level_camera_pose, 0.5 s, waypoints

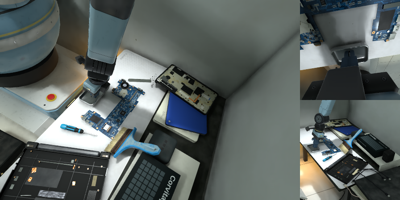R -137 563 381, -22 97 10, -44 0 -90, 3. Camera 595, 14 82 55, 99 -17 0
R466641345478597510456500410003

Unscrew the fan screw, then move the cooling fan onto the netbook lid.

R466643345478597510456500410004
